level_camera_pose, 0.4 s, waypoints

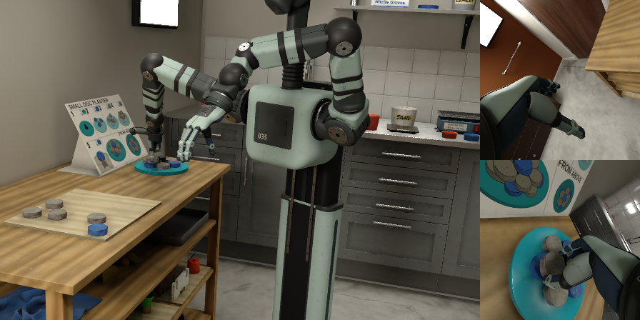R -326 497 2065, 1 100 -1, -10 1 100, 31, tips 13 9 104, 12 68 105, 5 38 53, -8 36 47. L -84 271 1189, 0 100 0, 68 0 74, 81, tips 13 10 103, 18 -89 104, 3 -89 105, -11 -90 102. Base. Camera 549, 1 23 97, 100 -6 0
R419624766501600499490501600031t500500500i500500500m500500500r500500500 L479568547500600500568500574081t500500500i500500500m500500500r500500500 B500500500

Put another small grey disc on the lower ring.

R419625767501600499490501600033t500499500i500501500
